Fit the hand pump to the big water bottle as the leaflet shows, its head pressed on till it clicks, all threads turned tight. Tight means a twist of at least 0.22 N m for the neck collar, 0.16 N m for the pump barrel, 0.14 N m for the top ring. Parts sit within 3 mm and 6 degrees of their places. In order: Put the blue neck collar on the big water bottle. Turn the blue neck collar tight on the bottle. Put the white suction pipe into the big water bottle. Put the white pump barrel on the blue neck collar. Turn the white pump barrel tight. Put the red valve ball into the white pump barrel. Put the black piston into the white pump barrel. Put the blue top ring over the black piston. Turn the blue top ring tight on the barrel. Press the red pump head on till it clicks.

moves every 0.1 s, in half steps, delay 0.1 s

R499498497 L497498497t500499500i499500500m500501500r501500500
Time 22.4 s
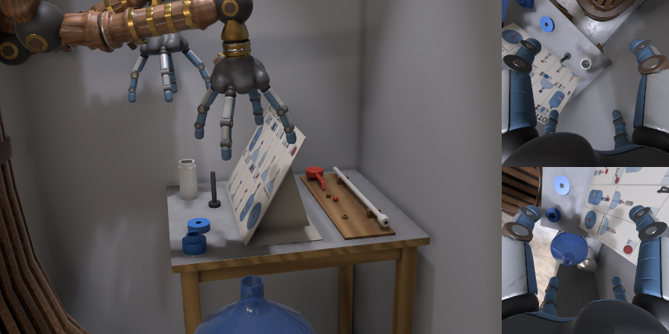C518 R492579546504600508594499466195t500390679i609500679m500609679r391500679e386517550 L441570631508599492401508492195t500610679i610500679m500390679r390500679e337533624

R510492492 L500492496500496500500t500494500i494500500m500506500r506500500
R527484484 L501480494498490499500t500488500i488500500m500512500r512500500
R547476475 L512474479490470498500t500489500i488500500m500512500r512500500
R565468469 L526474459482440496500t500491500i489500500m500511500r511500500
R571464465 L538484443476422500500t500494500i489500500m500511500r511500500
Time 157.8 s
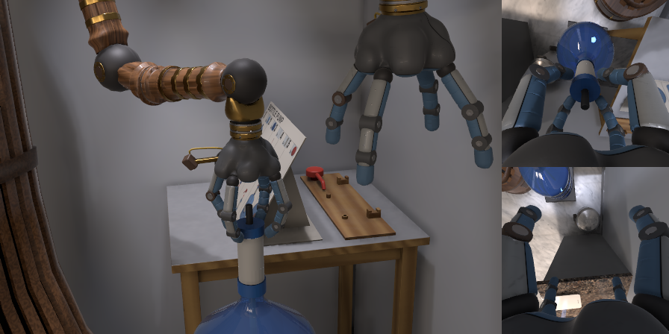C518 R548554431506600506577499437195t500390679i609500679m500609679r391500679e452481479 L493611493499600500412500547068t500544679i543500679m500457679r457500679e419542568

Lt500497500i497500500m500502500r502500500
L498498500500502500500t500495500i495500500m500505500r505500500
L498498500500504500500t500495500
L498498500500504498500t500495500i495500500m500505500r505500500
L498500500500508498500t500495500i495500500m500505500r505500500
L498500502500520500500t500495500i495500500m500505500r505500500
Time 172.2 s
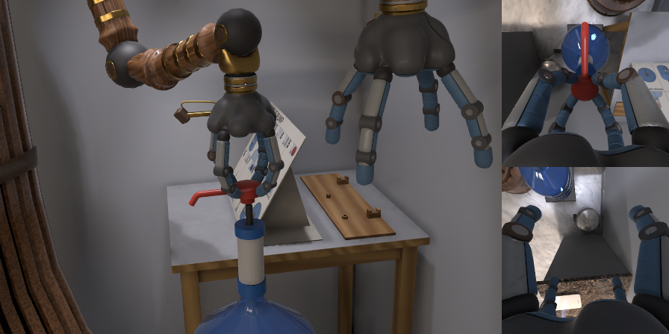C518 R548554431506600506577499437195t500390679i609500679m500609679r391500679e452481479 L492590492500600501419500559045t500530678i531500678m500465678r466500678e426541570

L498500502
L500500504
L500500502
hold
hold
L500502502498500500500
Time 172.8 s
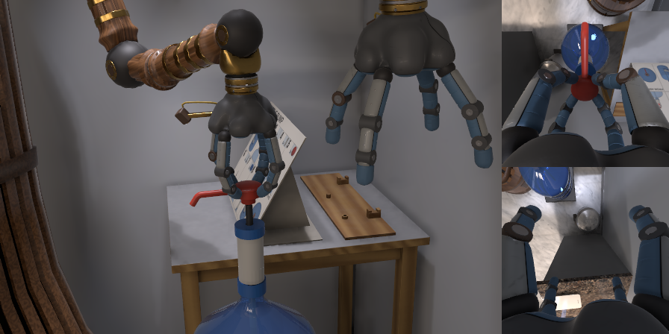C518 R548554431506600506577499437195t500390679i609500679m500609679r391500679e452481479 L493590493500600501419500559045t500530677i531500678m500465678r466500678e426541570

L500504504
L500508504
L498510502
L498512500
L498514500
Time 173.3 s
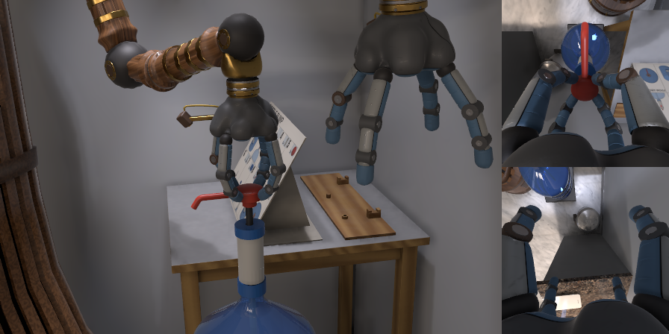C518 R548554431506600506577499437195t500390679i609500679m500609679r391500679e452481479 L493592493500600500419500559045t500530677i531500678m500465678r466500678e425541571

L498514500
L498518500
L498520500
L498522502t500471482r546495470
L498526502t500470482i453500468m500548469r546500470
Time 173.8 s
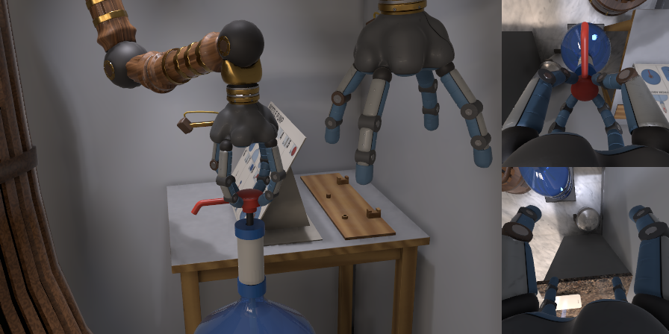C518 R548554431507600506577499437195t500390679i609500679m500609679r391500679e452481479 L493595493501600500419501559045t500530677i531500678m500465678r466500678e425541571

L498528500
L498524500
L498526502
hold
hold
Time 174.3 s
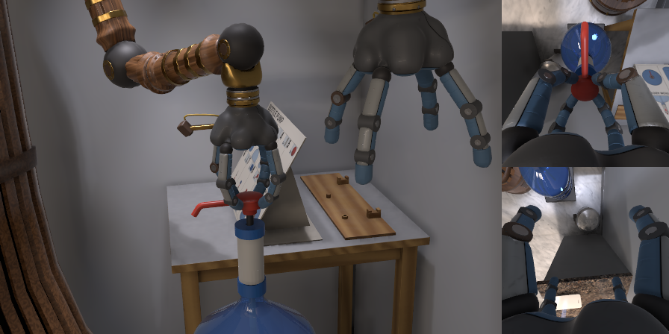C518 R548553431507600506577499437195t500390679i609500679m500609679r391500679e452481478 L493596493501600499419501559045t500530677i531500678m499465678r466500678e425541571

L498518502
L496508502
L496502502
L498496502
hold
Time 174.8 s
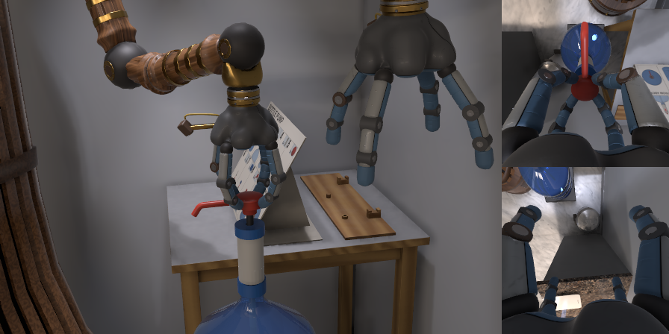C518 R548554431506600506577499437195t500390679i609500679m500609679r391500679e452481479 L493596493500600500419500559045t500530677i531500678m499465678r466500678e425542571

L496496502
hold
hold
L498498500
Lt500477487i463500478m501538479r537500479
Lt500492496i486500494m500514494r514500494
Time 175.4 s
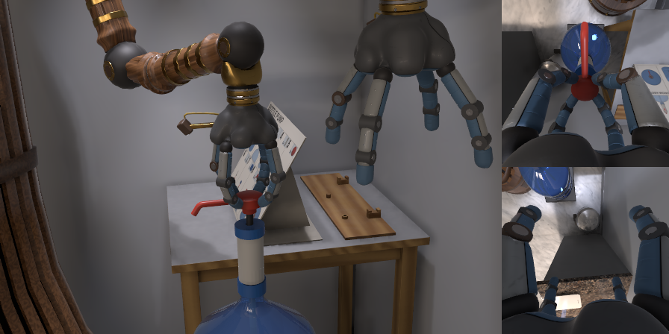C518 R548554431506600506577499437195t500390679i609500679m500609679r391500679e452481479 L493595493500600500419501559045t500530677i531500678m499465679r466500678e424542571

L498500500500502500500t500501500i500500501m500499500r500500501
Lt500501500i501500500r499500500
L498498502t500501500i501500500m500499500r499500500
L498498502500498500500t500501499i501500499m500499499r499500499
L498494500t500506499i506500499m500495499r495500499
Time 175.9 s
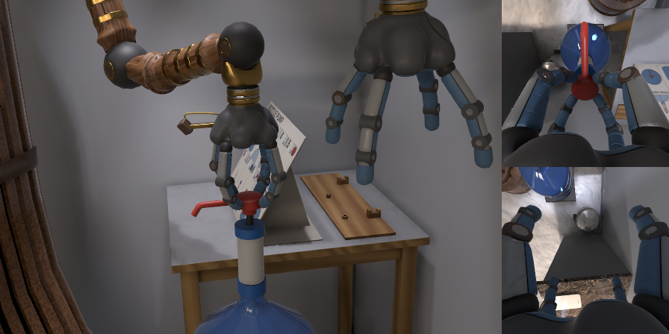C518 R548554431506600506577499437195t500390679i609500679m500609679r391500679e452481479 L493595493500600500419500559051t500533678i534500679m499462679r464501679e424542571

L498482500t500514500i514500499m500488499r487499499
L496468500498500500500t500512501i513500500m500491500r489499500
L494452497486500499500i508500501m501495501r494500501
L491442493472500497500t500502501r499500501
L487448491462500496500
